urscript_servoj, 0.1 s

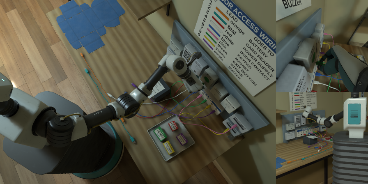R joints 50 25 55 -28 -92 116, 557 -602 194, 43 -30 -85, -60 -80 -2, 0, tips 16 36 124, 16 57 125, 6 45 62, -10 43 56, -22 42 51. Torso joints 387. Base. Camera 44 -552 1216, 30 21 -93, 47 -88 -5
servoj([0.8794, 0.4434, 0.9546, -0.4867, -1.5999, 2.0242])
rq_move(254)
set_thumb([0.016, 0.036, 0.124])
set_index([0.016, 0.057, 0.125])
set_middle([0.006, 0.045, 0.062])
set_ring([-0.010, 0.043, 0.056])
set_little([-0.022, 0.042, 0.051])
set_torso([0.387])
set_base([0.000, 0.000, 0.0000])

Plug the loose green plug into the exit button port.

servoj([0.8955, 0.4400, 0.9245, -0.4886, -1.5867, 2.0339])
rq_move(255)
set_thumb([0.024, 0.069, 0.107])
set_index([0.023, 0.024, 0.107])
set_middle([0.006, 0.045, 0.063])
set_little([-0.022, 0.042, 0.050])
set_base([0.000, 0.000, -0.0001])
